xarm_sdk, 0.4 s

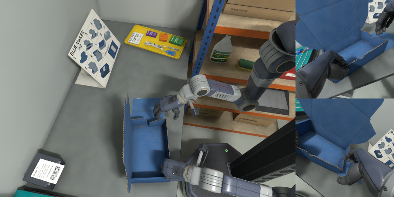R 440 -148 908, 0 11 -99, 100 -2 0, 63, tips 15 8 125, 21 85 126, 4 86 125, -13 86 122, -27 88 109. L 438 50 866, 2 -35 -94, -99 15 -7, 0, tips 18 -41 123, 23 -54 126, 4 -51 124, -12 -49 121, -27 -50 110. Base. Camera 549 269 1760, -2 -52 -85, -100 3 1
right.set_servo_cartesian([440.3, -147.9, 908.1, 179.9, -6.6, 88.9])
right.set_gripper_position(555)
right.move_thumb(15.1, 7.7, 124.9)
right.move_index(20.8, 85.1, 125.6)
right.move_middle(3.5, 85.8, 125.3)
right.move_ring(-12.6, 85.9, 121.8)
right.move_little(-27.1, 88.2, 109.1)
left.set_servo_cartesian([438.1, 50.1, 866.1, -175.4, -20.1, -100.0])
left.set_gripper_position(0)
left.move_thumb(18.3, -41.1, 123.4)
left.move_index(22.7, -53.7, 125.5)
left.move_middle(3.5, -51.1, 124.5)
left.move_ring(-12.3, -48.6, 121.4)
left.move_little(-26.6, -50.2, 109.6)
base.move(0.0, 0.0, 0.0)

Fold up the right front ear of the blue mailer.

right.set_servo_cartesian([442.8, -234.5, 899.4, 160.4, -0.8, 80.7])
right.set_gripper_position(552)
right.move_thumb(15.2, 7.8, 125.0)
right.move_index(20.9, 84.7, 125.8)
right.move_middle(3.3, 86.2, 124.6)
right.move_ring(-12.6, 86.1, 121.8)
right.move_little(-27.1, 88.1, 109.1)
left.set_servo_cartesian([458.8, 51.0, 904.2, -188.3, -21.7, -95.5])
left.move_thumb(20.1, -72.2, 106.7)
left.move_index(19.8, -36.6, 117.9)
left.move_middle(4.5, -43.1, 120.3)
left.move_ring(-11.5, -44.8, 119.1)
left.move_little(-27.2, -51.1, 109.6)
